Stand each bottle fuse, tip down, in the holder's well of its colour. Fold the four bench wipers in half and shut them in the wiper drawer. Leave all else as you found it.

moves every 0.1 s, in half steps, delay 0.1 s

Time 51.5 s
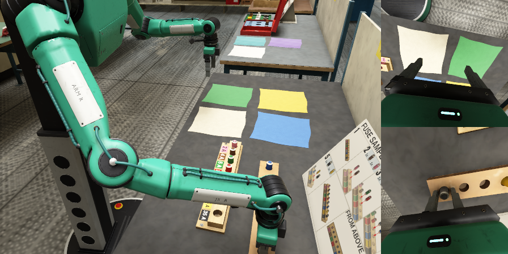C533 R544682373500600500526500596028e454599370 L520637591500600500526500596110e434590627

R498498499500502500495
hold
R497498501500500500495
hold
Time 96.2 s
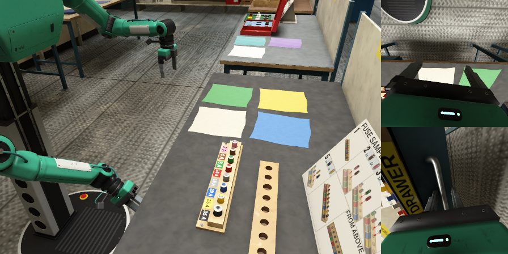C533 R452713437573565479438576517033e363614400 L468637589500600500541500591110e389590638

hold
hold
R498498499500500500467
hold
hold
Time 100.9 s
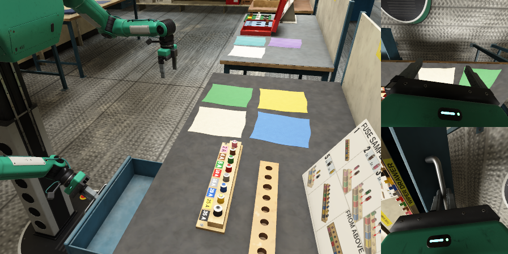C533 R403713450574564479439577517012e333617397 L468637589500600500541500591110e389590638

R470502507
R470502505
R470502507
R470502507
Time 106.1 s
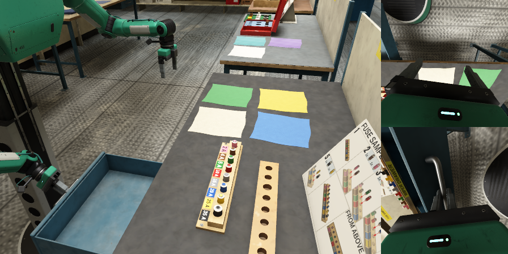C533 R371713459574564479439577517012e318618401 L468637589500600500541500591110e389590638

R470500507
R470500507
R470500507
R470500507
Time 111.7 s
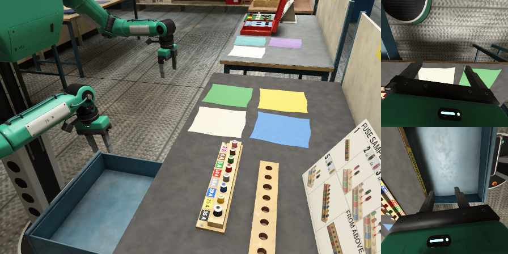C533 R422653454513599497405513527051e357605383 L468637589500600500541500591110e389590638

R569476488504500513504
R562478489504500513500
R553482489503500511500
R540484491503500508500
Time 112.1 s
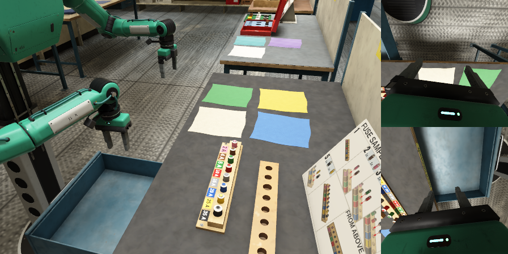C533 R436649452503600500404502528055e369603386 L468637589500600500541500591110e389590638

R528488494502500505500
R515492497501500503500
hold
R496500498500500500500
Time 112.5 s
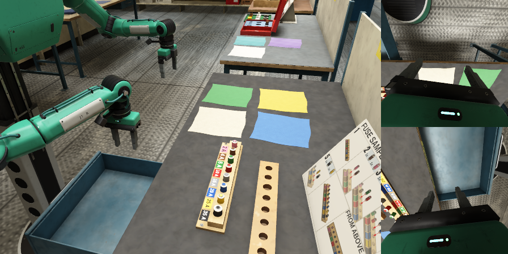C533 R440648451499600501404499527055e372602387 L468637589500600500541500591110e389590638

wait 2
R498498499
B501502500
B503508500
B507516500
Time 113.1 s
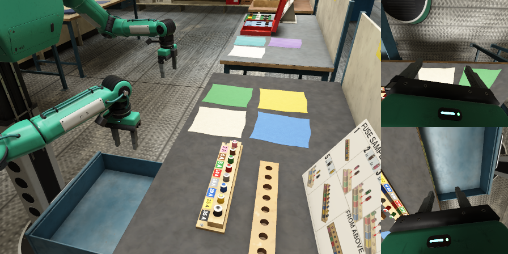C533 R440647452500600501404499527055e373602388 L469636590501600500541500591110e390590639

B511525500
B515533500
L502502505 B518541499
B520547499
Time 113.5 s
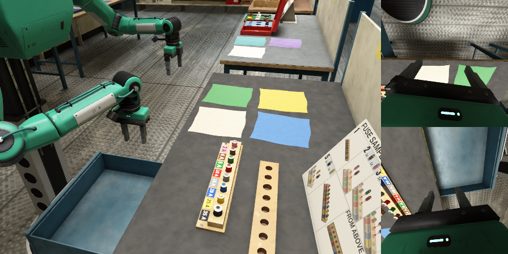C533 R450648463500600501404499528055e383602400 L478637601500600500541500591110e399590650

B522552500
B525557500
B527561500
B528563499
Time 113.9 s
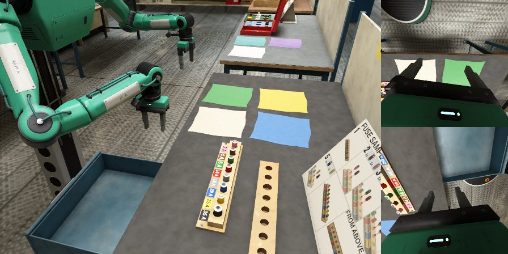C533 R466647483500600501404499528055e399602420 L495637622501600500541500591110e416590671

B528564500
B528564500
B527563500
B526561499
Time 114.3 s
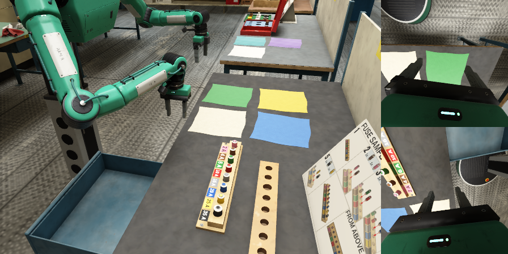C533 R485647507499600501404499528055e418602443 L514637645500600499541500591110e435590694

B525557499
B523552500
B520546500
B517540500
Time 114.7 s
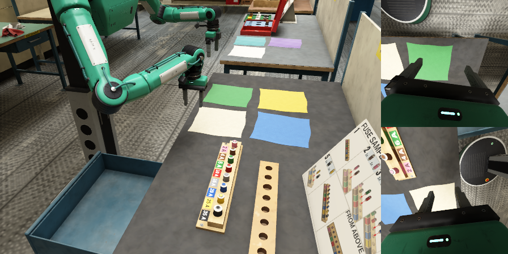C533 R501648526499600501404499528055e433602462 L530637664500600499541500591110e451590713

B514533500
B511524500
B507516500
hold
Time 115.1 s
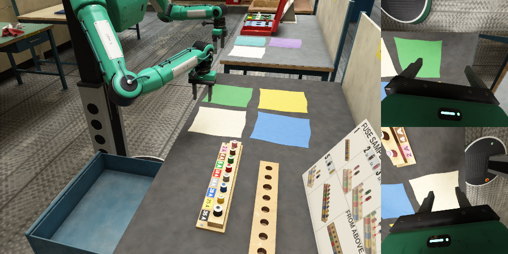C533 R509647536499600500404499528055e441602471 L538637674500600499541501591110e458590723

hold
hold
hold
hold
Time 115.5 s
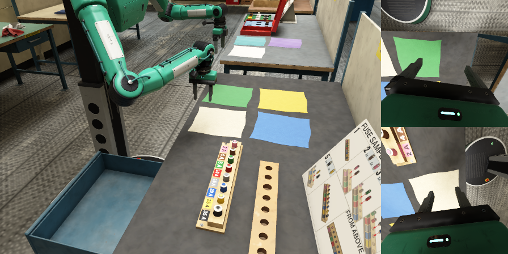C533 R508647535500600501404499528055e441602472 L537636673501600500541500591110e458590723

hold
hold
hold
hold
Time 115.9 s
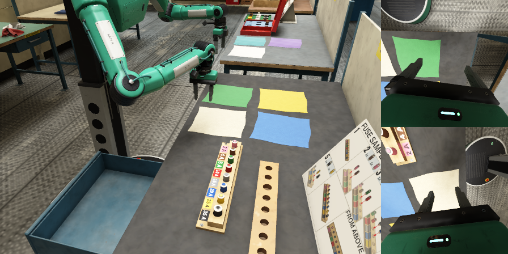C533 R509648536499600501404499528055e441602472 L538637674500600499541500591110e458590723

hold
R501504498 L497504483500506500500
R505510498 L497510467500514500494
R508516497 L496514451500522500500
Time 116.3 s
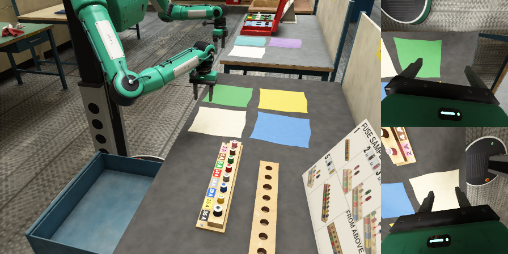C533 R509649535499600501404499528055e441602472 L538638671500600500546500589105e460591722

R511518497 L495518439500526500494
R512522495500498500500 L495520430500530500500
R513522496 L493522427500532500495
R513524496 L494524425500532500500
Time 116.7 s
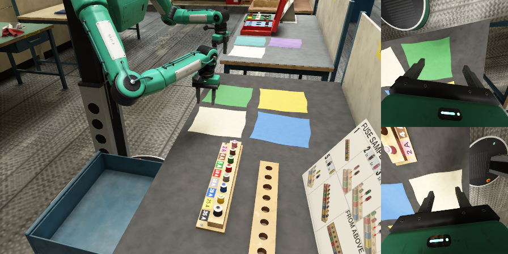C533 R512653535499600500404499527055e442603474 L537643657500600500564500577094e465596716

R513524496 L494524425499532497496
R513524496 L494524425499532497500
R513522497499498497500 L494524425500532500495
R513524497 L494524425500532500500
